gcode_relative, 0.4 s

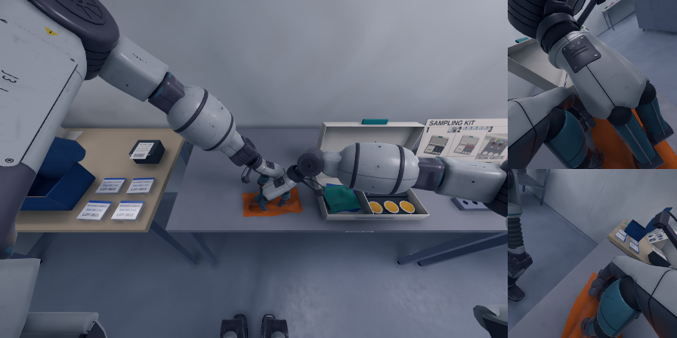R 470 -77 40, 0 0 -100, -15 99 0, 44, tips 21 26 153, 30 90 155, 6 91 155. L 557 -78 39, 0 -1 -100, -14 99 -1, 44, tips 21 -26 153, 30 -90 155, 6 -91 154. Base. Head 0 50. Camera 135 1 671, 64 0 -77, 0 -100 0

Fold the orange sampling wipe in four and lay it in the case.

T1 G91 G1 X-0.3 Y0.1 Z-10.9 A0.0 B0.0 C0.0 S43.9
T2 G91 G1 X-0.6 Y0.4 Z-10.5 A0.1 B-0.2 C0.1 S44.4
